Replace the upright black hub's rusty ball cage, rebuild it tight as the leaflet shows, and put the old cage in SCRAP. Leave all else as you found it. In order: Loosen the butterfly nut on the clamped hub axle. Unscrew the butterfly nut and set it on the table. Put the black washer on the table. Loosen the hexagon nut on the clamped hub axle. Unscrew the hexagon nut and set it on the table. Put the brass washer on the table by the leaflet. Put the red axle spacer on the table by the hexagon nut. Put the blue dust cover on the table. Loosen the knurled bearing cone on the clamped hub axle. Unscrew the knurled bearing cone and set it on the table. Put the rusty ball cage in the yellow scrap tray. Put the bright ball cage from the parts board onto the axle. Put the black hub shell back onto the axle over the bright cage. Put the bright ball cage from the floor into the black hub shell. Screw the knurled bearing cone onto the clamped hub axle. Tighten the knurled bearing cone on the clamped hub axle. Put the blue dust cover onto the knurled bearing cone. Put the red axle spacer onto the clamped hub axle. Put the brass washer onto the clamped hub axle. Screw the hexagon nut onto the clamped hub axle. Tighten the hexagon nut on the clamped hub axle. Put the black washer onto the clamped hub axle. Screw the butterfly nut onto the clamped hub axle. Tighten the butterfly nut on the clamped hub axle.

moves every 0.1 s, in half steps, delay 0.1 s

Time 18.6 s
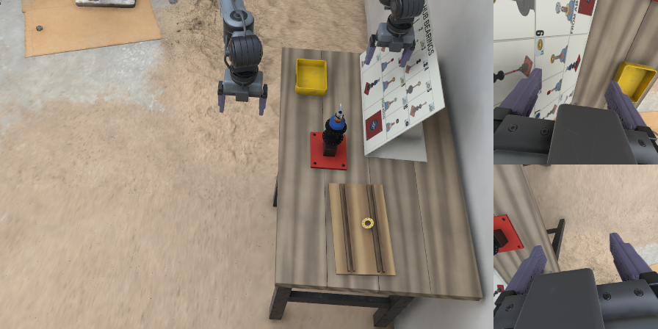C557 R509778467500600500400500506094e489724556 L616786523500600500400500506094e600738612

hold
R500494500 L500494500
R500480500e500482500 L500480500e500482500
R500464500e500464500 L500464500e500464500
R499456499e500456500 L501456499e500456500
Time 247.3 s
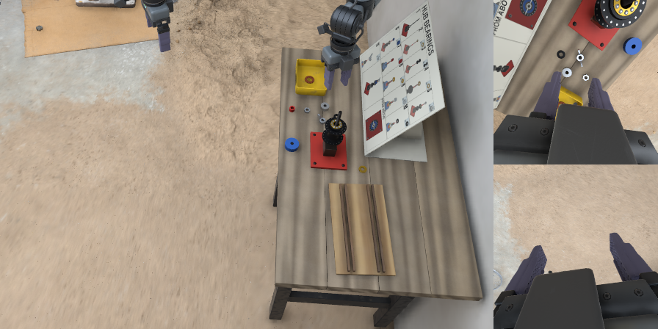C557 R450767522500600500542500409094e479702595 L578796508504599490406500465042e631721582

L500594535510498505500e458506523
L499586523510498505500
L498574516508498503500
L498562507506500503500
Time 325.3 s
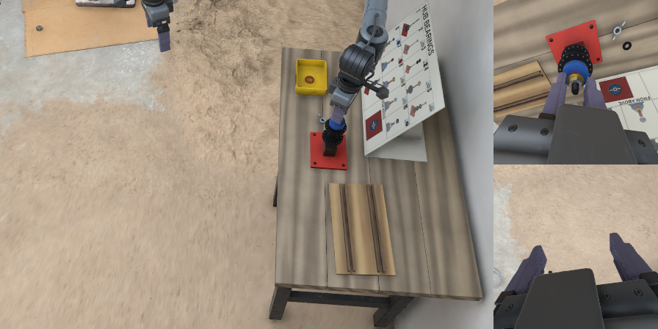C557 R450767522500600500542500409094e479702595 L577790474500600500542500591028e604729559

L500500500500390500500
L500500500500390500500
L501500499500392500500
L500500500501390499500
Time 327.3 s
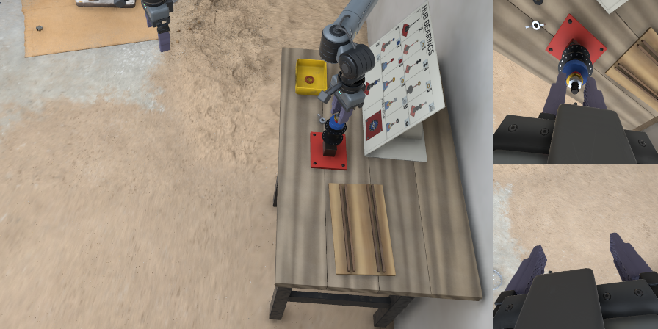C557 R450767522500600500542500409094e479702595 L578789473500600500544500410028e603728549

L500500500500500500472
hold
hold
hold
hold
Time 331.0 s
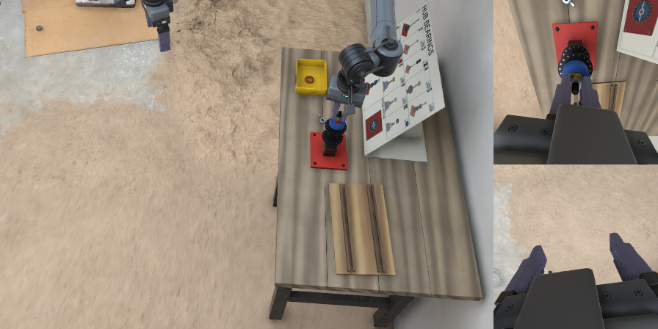C557 R450767522500600500542500409094e479702595 L578790474500600500594500466017e601728550

L500500500500506500500
hold
L500500500500502500512
hold
hold
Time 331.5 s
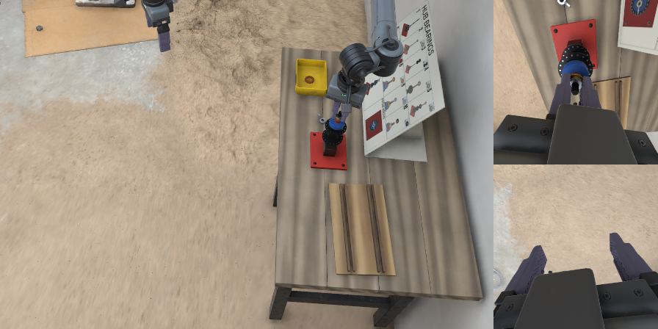C557 R450767522500600500542500409094e479702595 L578790474500600500593500462017e602728550

hold
hold
hold
L500498500
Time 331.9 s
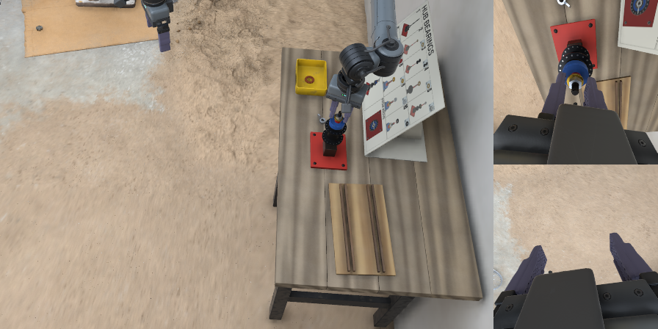C557 R450767522500600500542500409094e479702595 L578790474500600500592500462029e602728550

L499482499
L500468500500498500508e454498518
L500464506500486500500e454498527
L504472513501470499500e468498530
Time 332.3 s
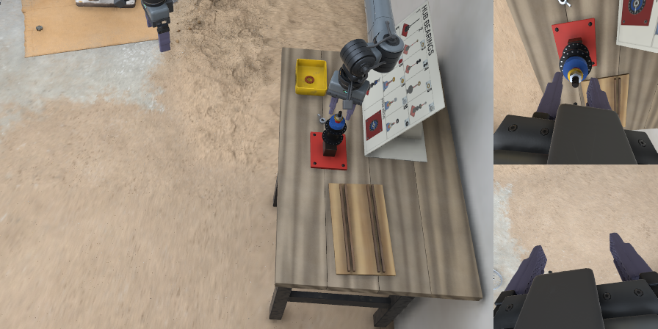C557 R450767522500600500542500409094e479702595 L577785474500600500593500463037e596728551

L509496527501448499500e504502540
L514524544500430500500e539504554
L518540554500420500500
L517542553500414500500
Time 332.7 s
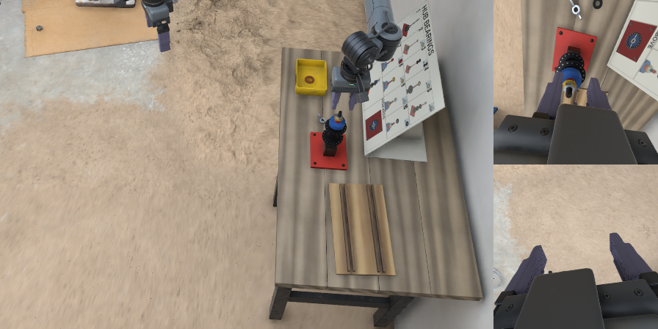C557 R450767522500600500542500409094e479702595 L580787482500600501599500514037e600729564

L514542550500410500500
L515542549500410500500
L515544546500410500500
L513546543500410500500
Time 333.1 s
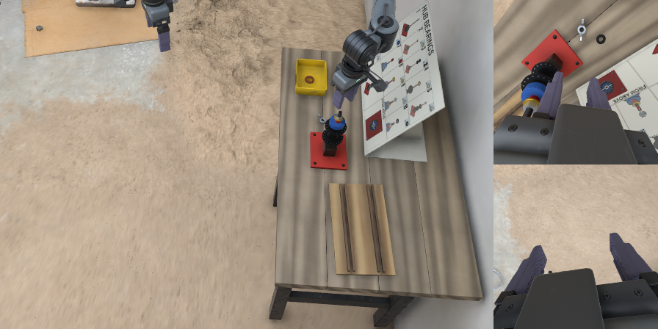C557 R450767522500600500542500409094e479702595 L583795492500600501574500567037e609728572

L511548541499410499500
L511550539499410499500
L512552536500410500500
L509556533500412500500
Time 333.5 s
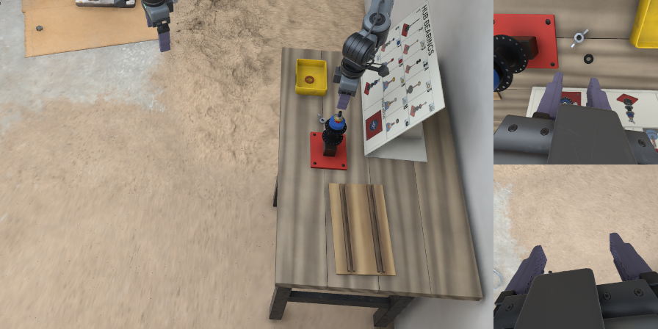C557 R450767522500600500542500409094e479702595 L586806501500600500514500599037e618725580

L508560529500414500500e475498520
L506562521500418500500e460500516
L502556514500432500500
L503546509499450499500
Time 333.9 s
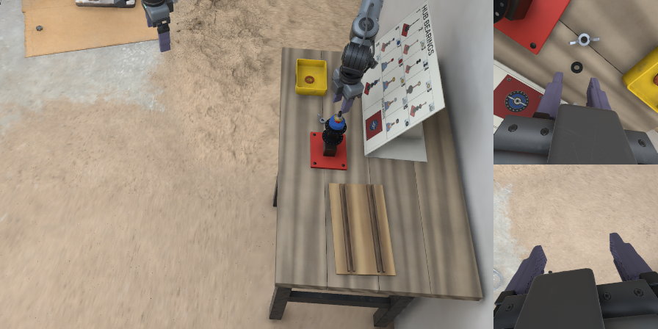C557 R450767522500600500542500409094e479702595 L587820506500600501453499588037e612725584

L501530504499466499500e490502493
L501520501500478500500e500502492
hold
L500502500500498500500
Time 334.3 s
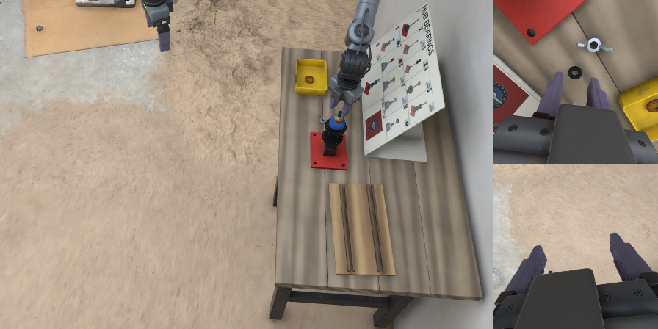C557 R450767522500600500542500409094e479702595 L588826507500600500433500574037e609725583

L500500500
hold
hold
hold
L500510500
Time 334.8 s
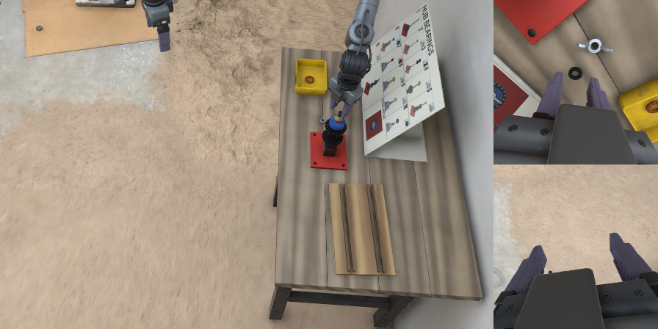C557 R450767522500600500542500409094e479702595 L588826507500600500433500574037e609725582

L500522500
L500528500
L500528500
L500520500
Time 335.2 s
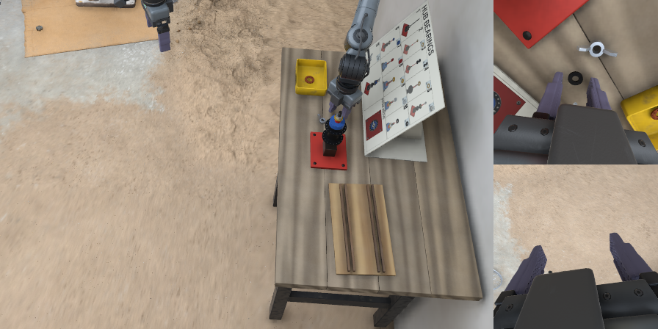C557 R450767522500600500542500409094e479702595 L588831507500600500433500574037e608726580

L500512500
L500506500
hold
hold
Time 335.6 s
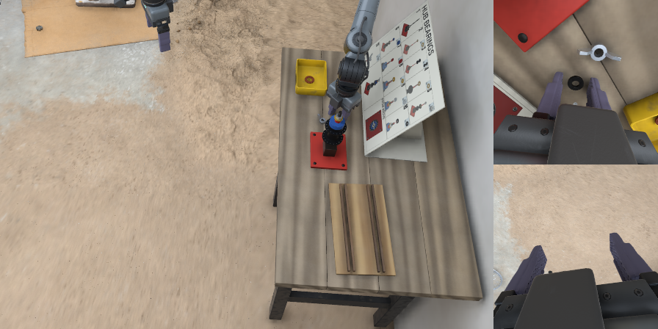C557 R450767522500600500542500409094e479702595 L588833507500600500433500574037e608727579

L500500500500500500463
hold
hold
hold
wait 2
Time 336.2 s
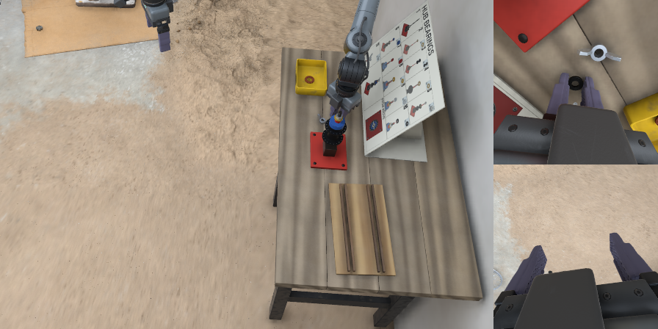C557 R450767522500600500542500409094e479702595 L588833507500600500433500574022e608727579

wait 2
L500484500
L500462500
L499436499
L497414494
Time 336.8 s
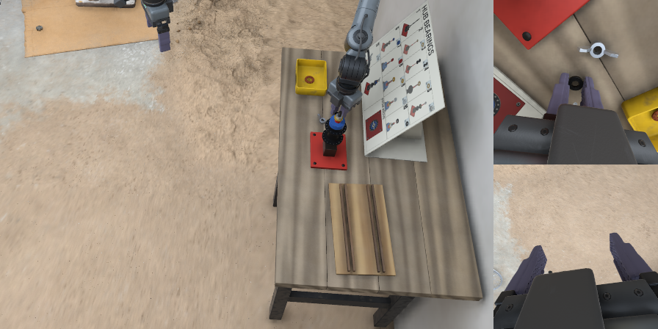C557 R450767522500600500542500409094e479702595 L588829507500600500433500574022e609726581

L498404489
L496402484
L492402477
L491404467500498500500
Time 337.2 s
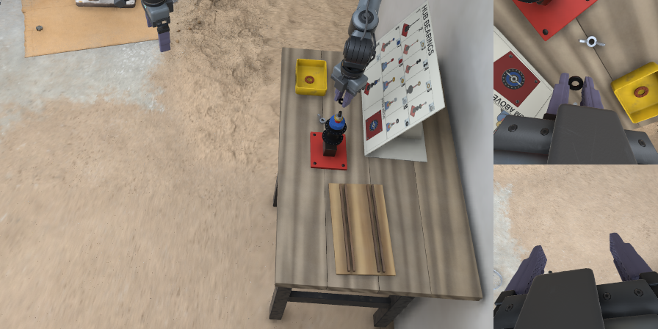C557 R450767522500600500542500409094e479702595 L587809505500600500433500574022e612724587

L489410456500482500500
L485418446501466499500
L479432434501458499500
L477446426500458500500
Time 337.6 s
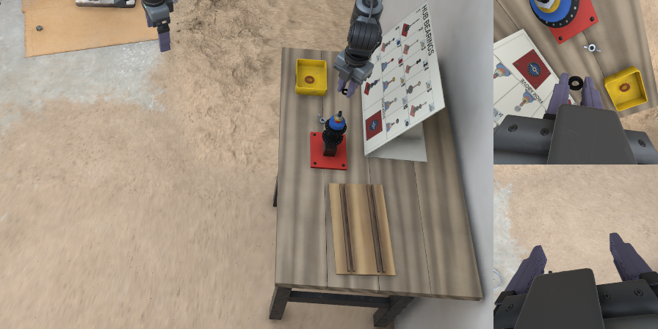C557 R450767522500600500542500409094e479702595 L584790496500600500424500565022e613725581

L477466429500462500500
L479482434500466500500
L483492444500474500500
L486498456500482500500
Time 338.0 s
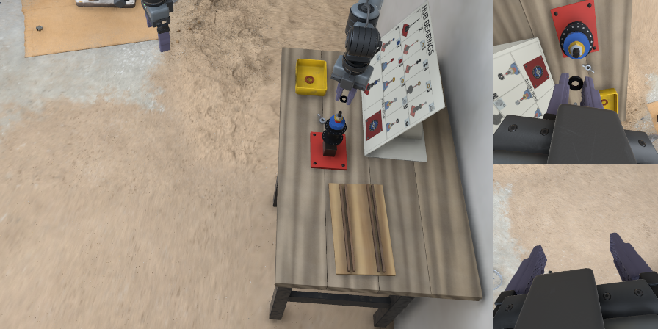C557 R450767522500600500542500409094e479702595 L580781481500600501408500540022e610728565

L492504471500488500500
L496506484499494501500
L499506493
L499502499499498499500
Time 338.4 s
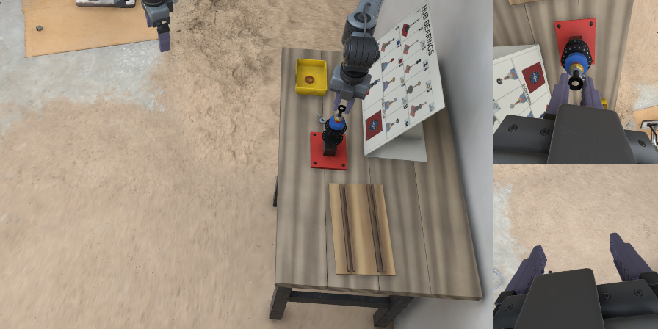C557 R450767522500600500542500409094e479702595 L578781474500600501405500531022e608729558

hold
L500500500500500500500
hold
hold
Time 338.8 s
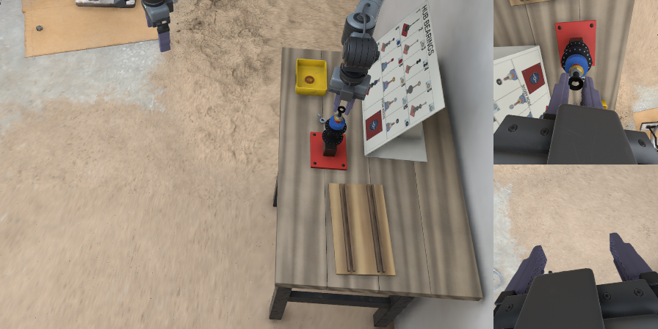C557 R450767522500600500542500409094e479702595 L578782474500600500405500530022e608729558

L500508500
L500516500
L500520500
L500522500
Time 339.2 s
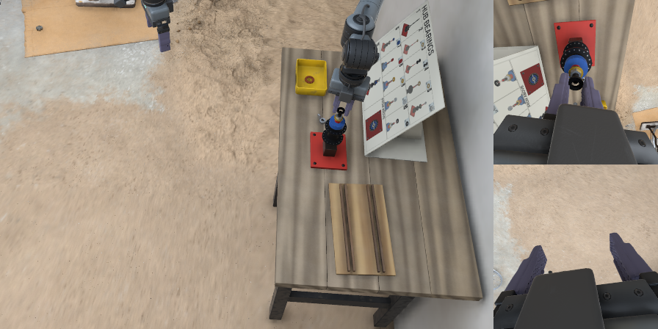C557 R450767522500600500542500409094e479702595 L578784474500600500405500530022e607729558

L500522500
L500516500
L500508500
hold
